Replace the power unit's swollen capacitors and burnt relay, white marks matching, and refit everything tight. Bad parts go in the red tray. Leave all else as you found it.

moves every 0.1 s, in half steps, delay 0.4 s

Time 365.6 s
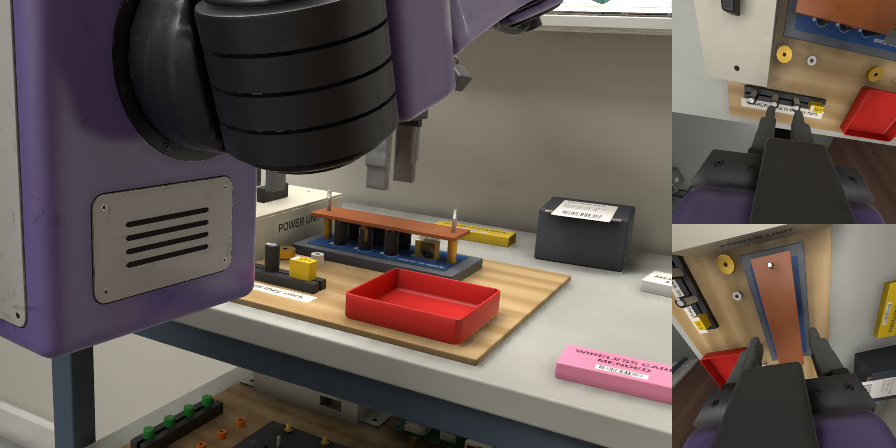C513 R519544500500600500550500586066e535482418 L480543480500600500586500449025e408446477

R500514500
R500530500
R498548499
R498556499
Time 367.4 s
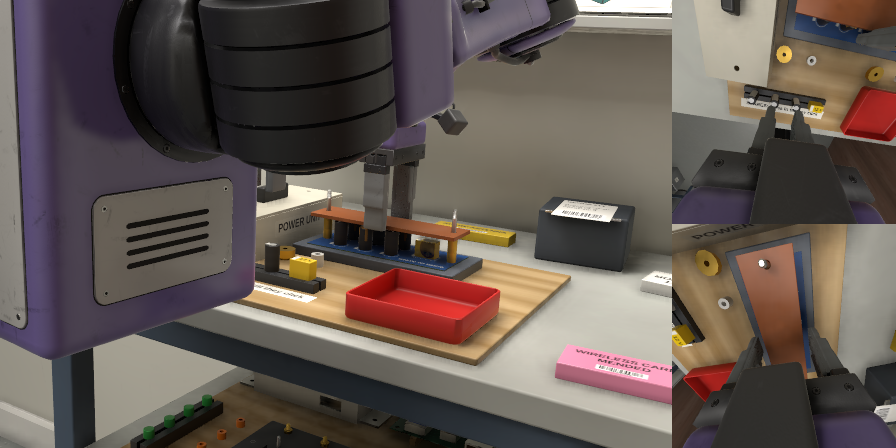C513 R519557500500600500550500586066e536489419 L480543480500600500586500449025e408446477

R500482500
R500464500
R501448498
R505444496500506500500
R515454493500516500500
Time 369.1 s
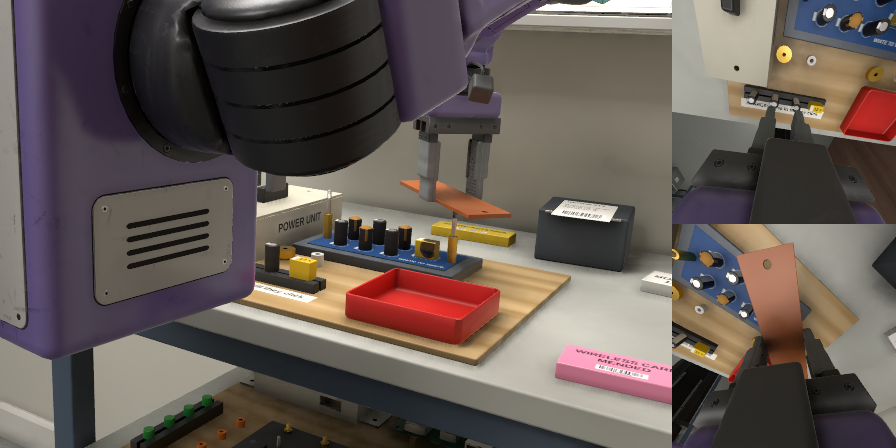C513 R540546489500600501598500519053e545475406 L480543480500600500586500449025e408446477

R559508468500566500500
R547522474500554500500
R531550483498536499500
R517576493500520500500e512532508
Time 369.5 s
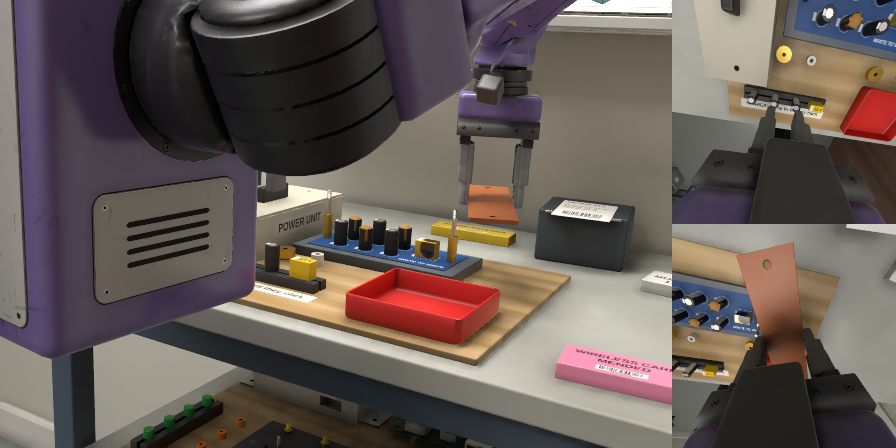C513 R552546483500600501597500474053e548473401 L480543480500600500586500449025e408446477

R506594499e510542514
R500594500e510544514
R498576499500498500500e505536513
R498554499
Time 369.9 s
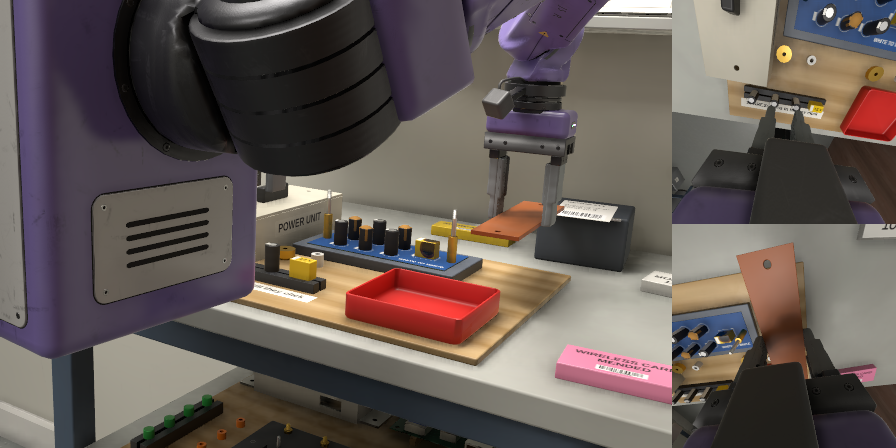C513 R558553480500600500586500450053e550474400 L480543480500600500586500449025e408446477

R498532499
R500514500
hold
L500500500
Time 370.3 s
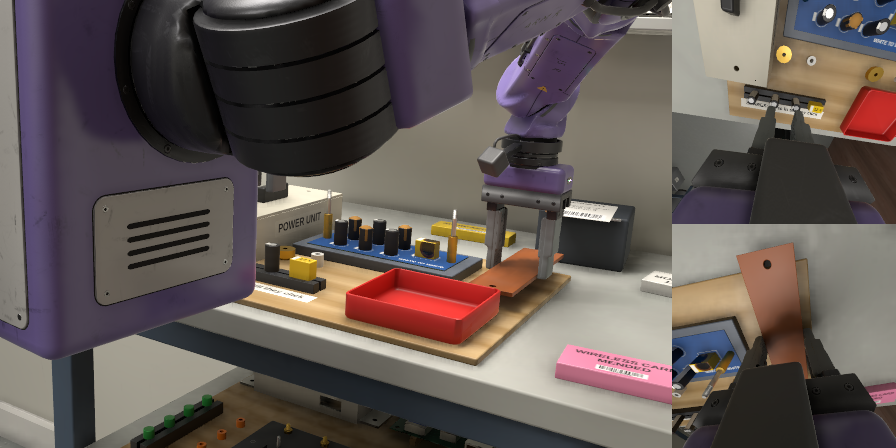C513 R558567480500600500586500450053e551481402 L480543480500600500586500449025e408446477

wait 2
R500500500500500500513 L500500500500500500540
L500500500500500500540
L500500500500500500523
hold
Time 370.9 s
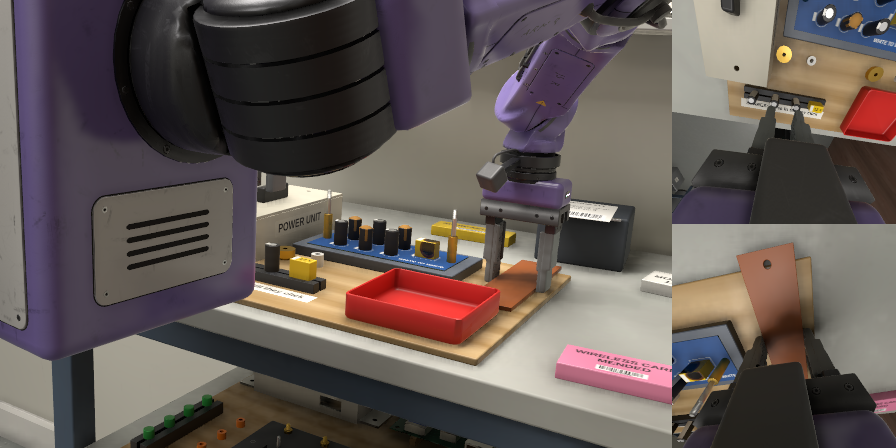C513 R558569480500600500586500450053e551482402 L480543480500600500586500449025e408446477

R500494500 L505498503
R500480500 L516498509
R497460505504500508500 L532496520
R493440514512500518500 L553496532
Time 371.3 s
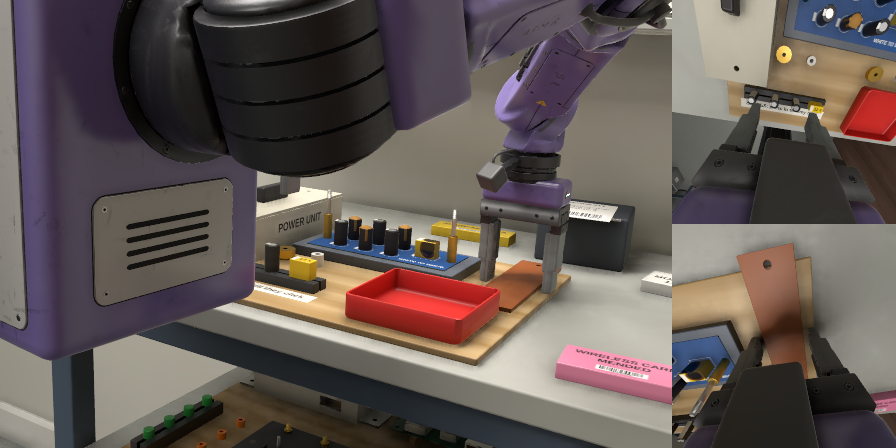C513 R559569480500600500586500450066e551482402 L480543480500600500586500449066e408446477

R489428526517500531500 L574492544
R486422534521500539500 L592492554e572538516
R487432532521500539500 L603490562e579546516
R489446526517500531500 L607490567e585556515
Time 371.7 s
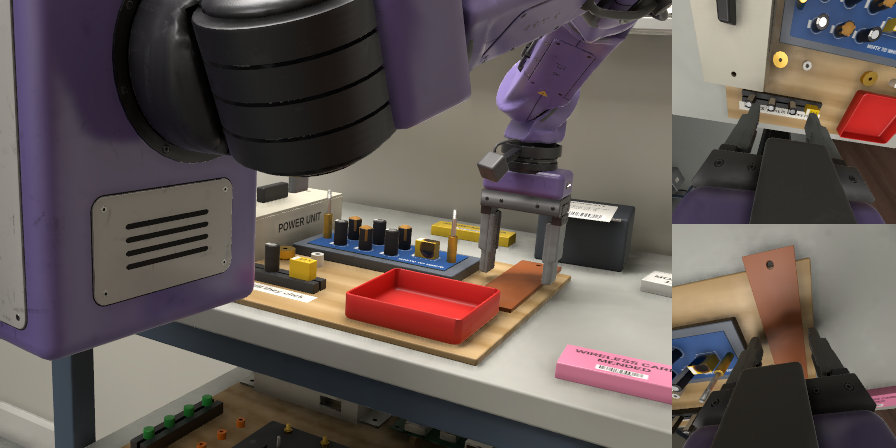C513 R558565480498600501586502450066e551481402 L483543482499600500586500449066e410446478

R493464517512500521500 L602490563
R494482508 L591492555
L574492544
L555494533
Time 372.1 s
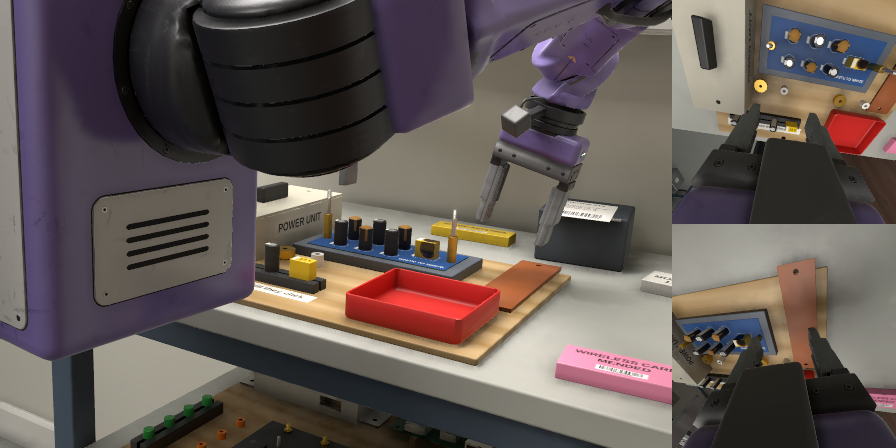C513 R556552485477596514583527452066e554481397 L499541491499600500586501449066e421452480

L534496521
hold
L505498503
hold
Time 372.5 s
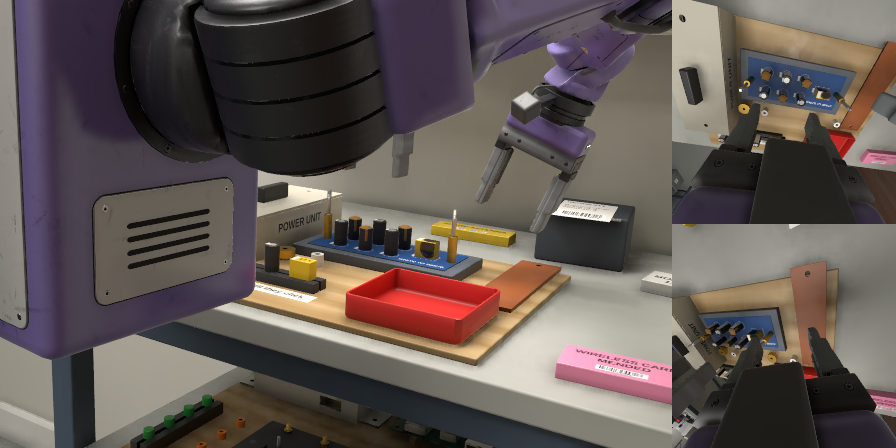C513 R555549487471594518581534453066e555482396 L515540501499600499586501449066e436462480

hold
hold
hold
hold
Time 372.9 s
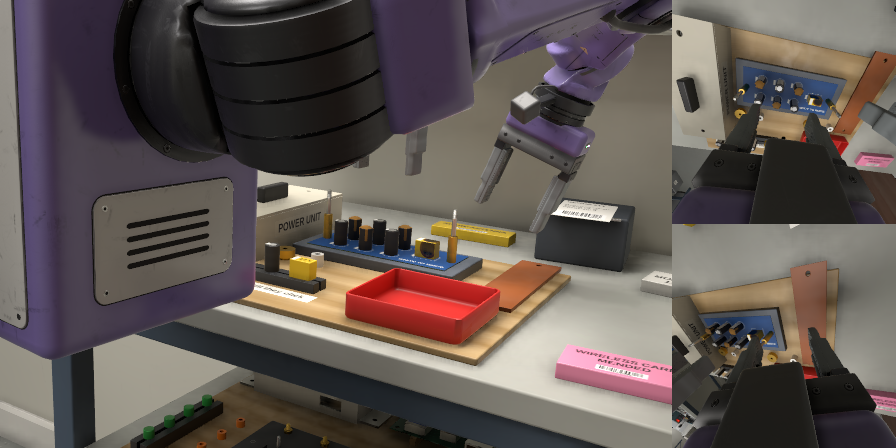C513 R555549487471594518581534453066e555482396 L518539502499600500586500449066e440466480

hold
L500500500
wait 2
R491504506503500507460 L495500504500524500460
R478508514509500516460 L489500509500550500500
R458516525515502527460 L484500516500578500500e477514530
R443524533521502539467e519554494 L481500521500594500500e472518534
R428530540527500548500e521574495 L478500521500604500500e469522537
R424532542531500553500 L478500521500606500500e470522533
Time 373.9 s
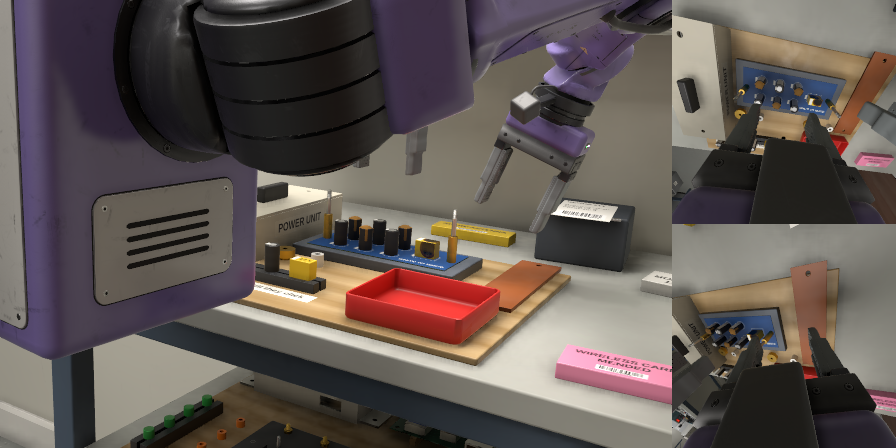C513 R554549487469593518581536453049e555483396 L518539503500600500582500443066e439466481

R431536540527500545500 L478500521500608500500e471522531
R444542532519502535500 L478502521500606500500e472524529
R461542521512500521500 L478508521500606500500e474528531
R476536513 L479520520500600500500e477532530
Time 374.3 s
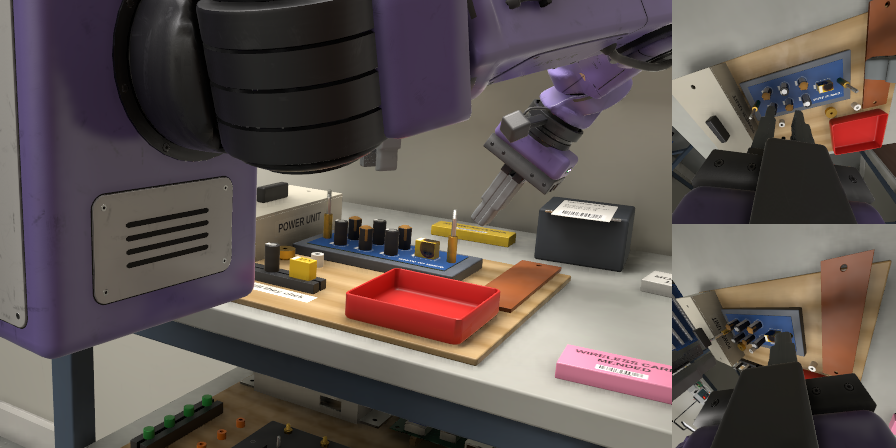C513 R546553492452583528571556458000e558490396 L515540506500600500547500412026e435468485

R489522505 L485544514500576500500e485536526
R496510502 L490564508502548501500e494538520
R500502500 L495568504502522501500
L499552502
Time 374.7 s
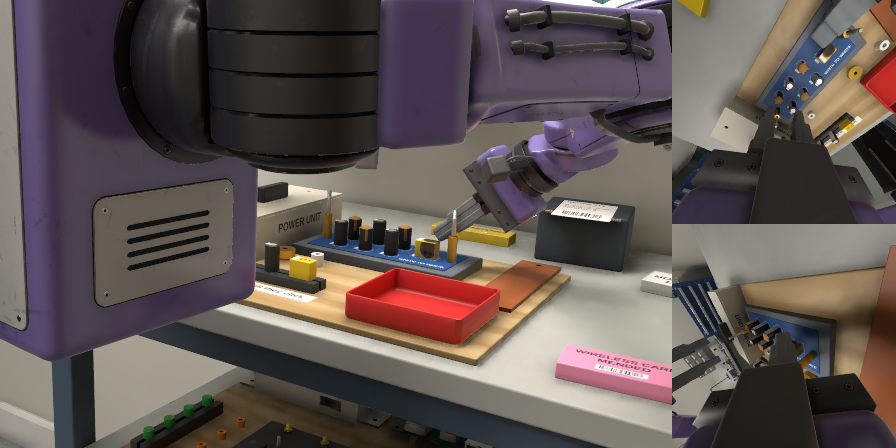C513 R535561499434565538556576467000e558504398 L511540510500600500476500403026e429474492

L500530500
hold
hold
hold
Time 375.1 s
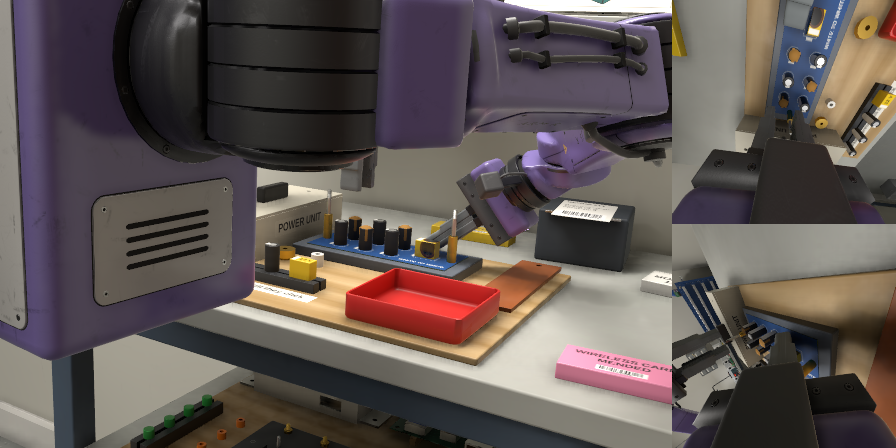C513 R534563499434564539555577468000e558505398 L509549512500600500449500414026e428479495

hold
R500504500
R500508500
R500510500
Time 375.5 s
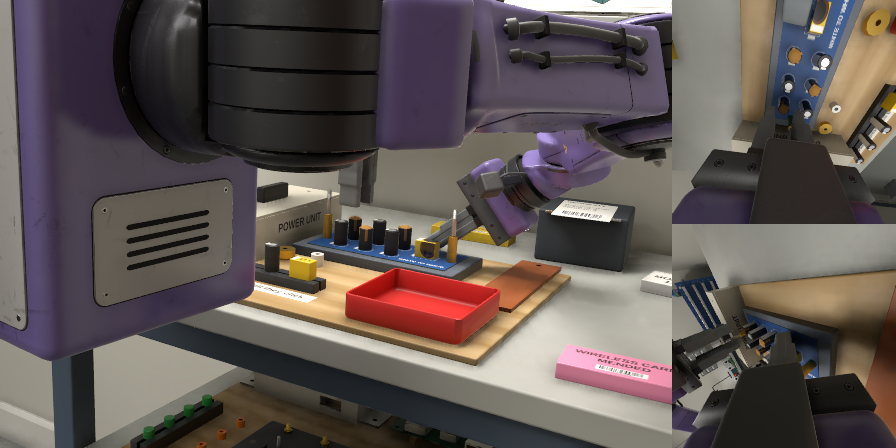C513 R534563499434564539555577468000e558505398 L509553512500600501449500414026e428480495

R500508500
hold
hold
hold
R500506500 L500510500
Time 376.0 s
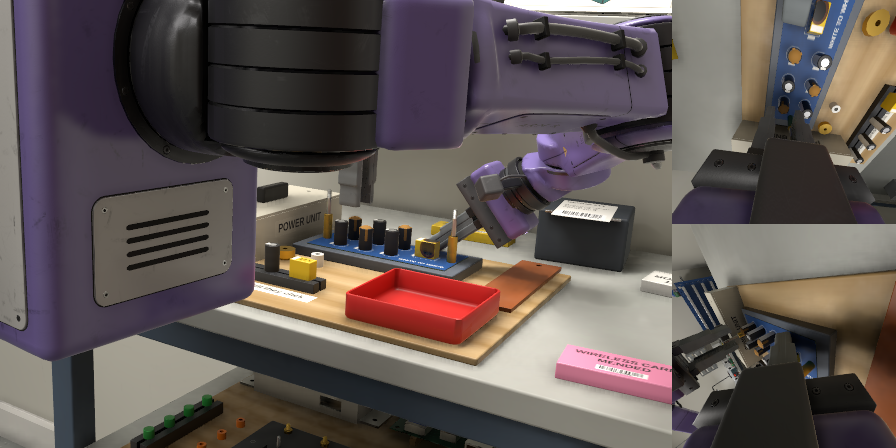C513 R534564499434564539555577468000e557505398 L509553512500600501449501414026e428480495

R500510500 L500518500
R500514500 L499532502
R500518500 L501538503
R500522500 L501540503
R500524500 L501532503
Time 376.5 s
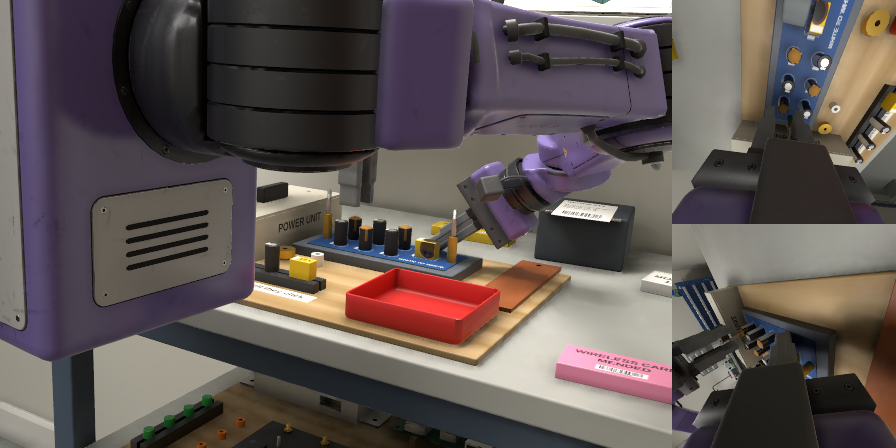C513 R534564499434564539555577468000e557505398 L509554511500600501449501414026e429481495

R500526500 L502520501
hold
hold
hold
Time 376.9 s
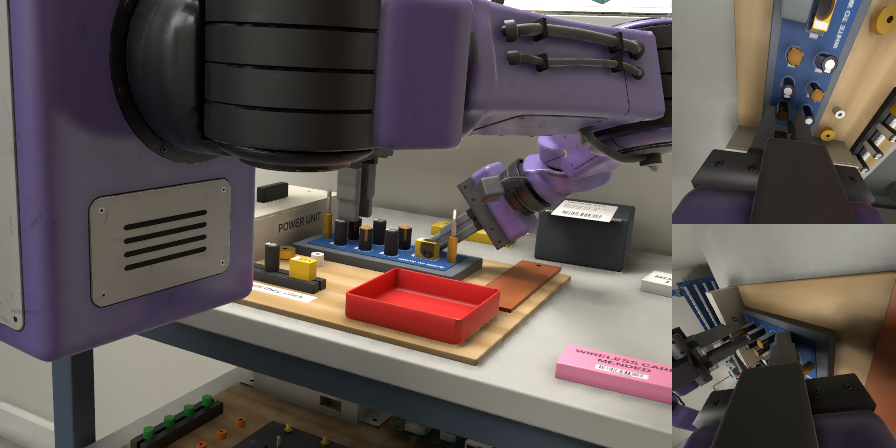C513 R534564499433563540554578468000e557506399 L509560511500600501449501414026e429483496

hold
hold
L503502507
L504504508
L504504508
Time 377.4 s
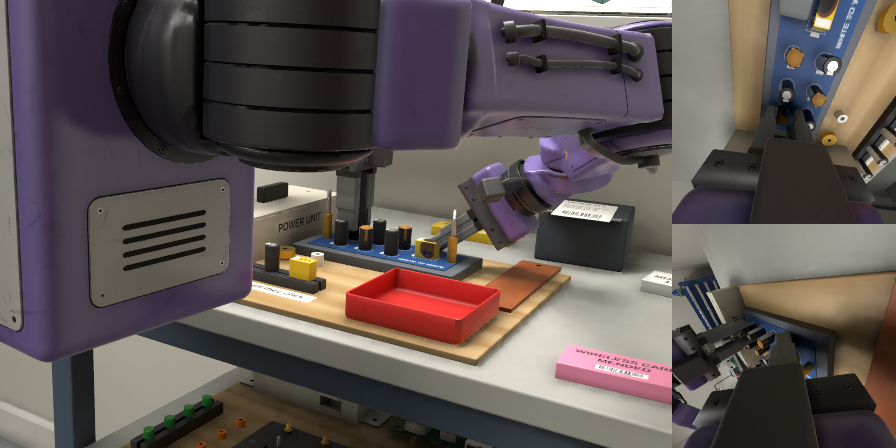C513 R534564499433563540554578468000e557506399 L508561511500600501449501414026e430484496

hold
hold
hold
L502502504498500499474
hold
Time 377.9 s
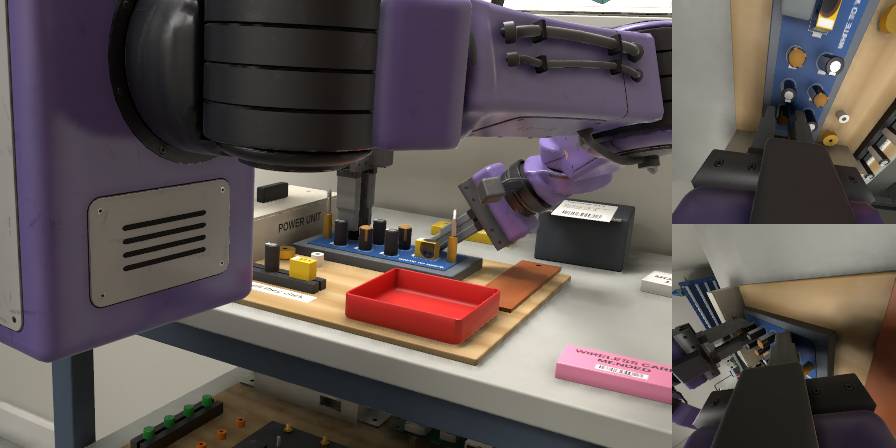C513 R534564499433563540554578468000e557506399 L509561512500600501449501414026e430484496

hold
hold
hold
L503496502
L503488502
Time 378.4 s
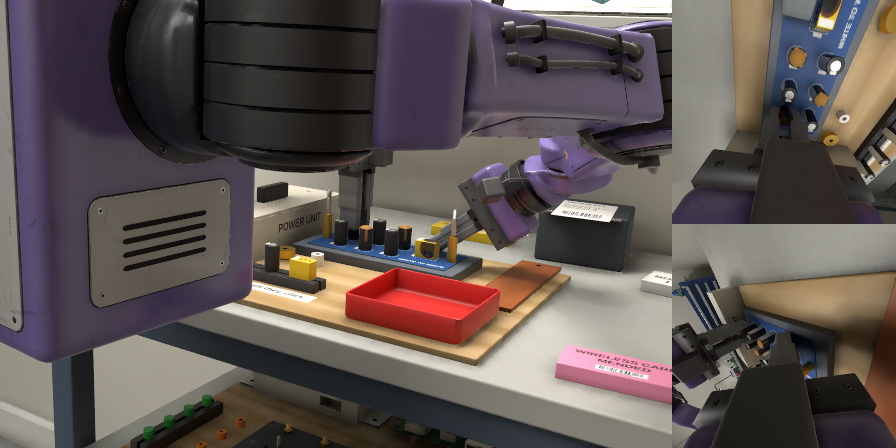C513 R534564499433563540554578468000e557506399 L509561512501600500449501414016e430484496

L503480502
L503474502
L503472502
L502480504
R500528500 L502492504
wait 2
